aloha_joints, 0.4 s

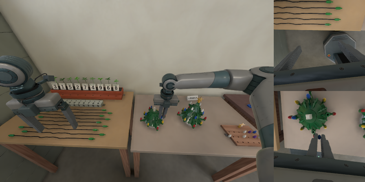R joints 101 46 -105 121 94 -81 82, 516 -221 887, 0 -1 -100, -17 -99 1, 12. L joints 137 59 -122 134 112 -82 66, 416 302 1014, 0 0 -100, 0 -100 0, 128. Torso joints 629. Base. Camera 142 -10 1372, 81 -10 -58, -12 -99 0
[2.385, 1.037, -2.137, 2.332, 1.961, -1.433, 1.153, 1.00, 1.771, 0.811, -1.825, 2.104, 1.633, -1.414, 1.437, 0.09, 0.629, 0.000, 0.000, 0.000]

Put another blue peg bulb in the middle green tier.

[2.386, 1.039, -2.136, 2.332, 1.962, -1.433, 1.153, 1.00, 1.762, 0.752, -1.809, 2.078, 1.640, -1.410, 1.470, 0.08, 0.629, 0.000, 0.000, 0.000]
